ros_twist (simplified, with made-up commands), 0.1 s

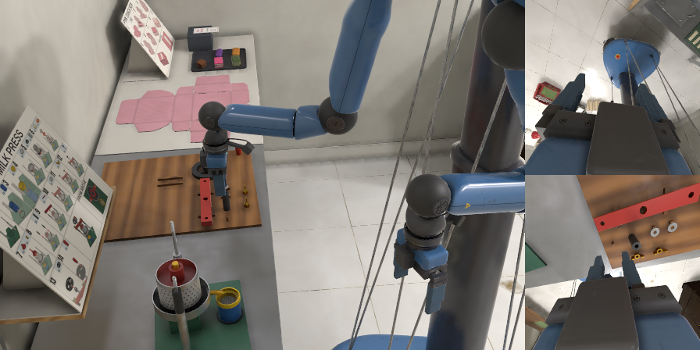R 397 -436 129, 0 1 -100, -40 -92 -1, 34. L 220 215 245, 0 0 -100, 0 -100 0, 94. Base. Camera 789 906 1115, -30 -77 -57, -92 39 -5

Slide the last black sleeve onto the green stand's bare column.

right_twist: {linear: {x: -0.073, y: -0.139, z: -0.071}, angular: {x: 0.00, y: 0.00, z: 0.00}}
right_gripper: {position: 0.034}
left_twist: {linear: {x: 0.000, y: 0.000, z: 0.000}, angular: {x: 0.00, y: 0.00, z: 0.00}}
left_gripper: {position: 0.094}
cmd_vel: {linear: {x: 0.000, y: 0.000}, angular: {z: 0.00}}
